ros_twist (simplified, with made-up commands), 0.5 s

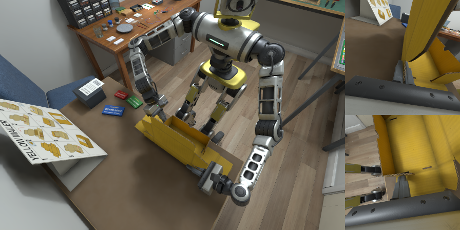R 455 6 44, -7 49 -87, 99 13 -1, 0. L 534 240 34, 12 -93 -34, -99 -13 1, 3. Base. Camera 724 314 691, -41 -39 -83, -70 72 1

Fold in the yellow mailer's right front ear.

right_twist: {linear: {x: -0.043, y: 0.083, z: -0.011}, angular: {x: 0.00, y: 0.00, z: 0.00}}
right_gripper: {position: 0.000}
left_twist: {linear: {x: 0.000, y: 0.000, z: 0.000}, angular: {x: 0.00, y: 0.00, z: 0.00}}
left_gripper: {position: 0.000}
cmd_vel: {linear: {x: 0.000, y: 0.000}, angular: {z: 0.000}}
